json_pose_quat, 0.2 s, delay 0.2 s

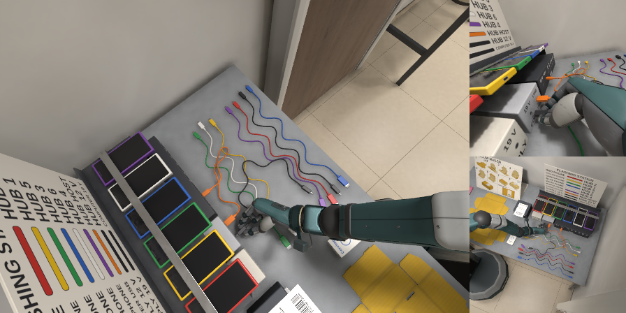R 550 506 37, 4 80 -60, 99 -9 -6, 0, tips 13 35 125, 17 56 126, 7 45 65. Base. Camera 528 513 719, 27 -16 -95, -63 -78 -5
{"arm": {"position": [0.550, 0.506, 0.037], "rotation": [0.320, -0.668, -0.594, -0.314], "gripper": 0.000, "thumb": [0.013, 0.035, 0.125], "index": [0.017, 0.056, 0.126], "middle": [0.007, 0.045, 0.065]}, "base": [0.000, 0.000, 0.000]}

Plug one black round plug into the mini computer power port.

{"arm": {"position": [0.551, 0.509, 0.037], "rotation": [0.318, -0.667, -0.595, -0.315], "thumb": [0.015, 0.045, 0.123], "index": [0.018, 0.047, 0.123]}}
